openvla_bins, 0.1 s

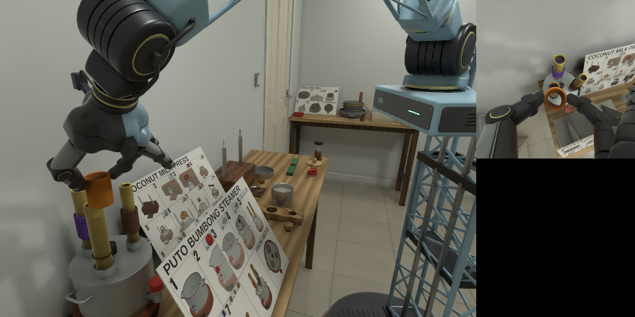R -247 30 520, -43 63 64, 66 -26 70, 38, tips 0 -32 175, 30 127 155, 0 29 177, -30 126 155. Base. Camera 605, -1 -94 -34

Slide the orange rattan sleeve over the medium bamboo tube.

122 128 133 128 128 127 39 128 128 128 128 128 128 128 128 128 128 128 128 128 128 128
